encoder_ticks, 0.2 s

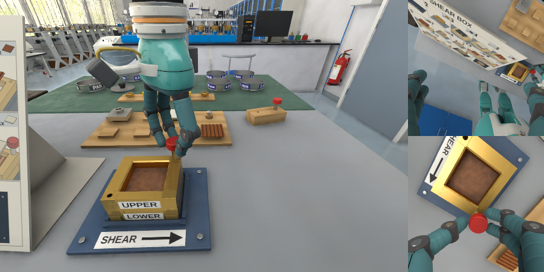R joints 91 48 -85 107 88 -77 64, 417 -91 98, 1 0 -100, 97 24 1, 23, tips 0 -20 145, 12 21 147, -12 20 146. L joints 114 56 -67 70 -74 114 -46, 504 206 425, 0 0 -100, 0 -100 0, 126, tips 0 75 145, 12 -74 147, -12 -74 147. Torso joints 482. Base. Head -25 33. Camera 189 -38 257, 76 -35 -54, -42 -91 0
3087,2594,1084,3265,3051,1176,2780,23,0,-20,145,12,21,147,-12,20,146,3341,2687,1288,2850,1206,3343,1529,126,0,75,145,12,-74,147,-12,-74,147,482,0,0,2048,1764,2423

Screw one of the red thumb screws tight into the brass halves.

3090,2590,1075,3259,3056,1179,2462,22,0,-20,145,12,21,147,-12,19,146,3338,2685,1287,2848,1206,3341,1527,126,0,75,145,12,-74,147,-12,-74,147,483,0,0,2048,1764,2423
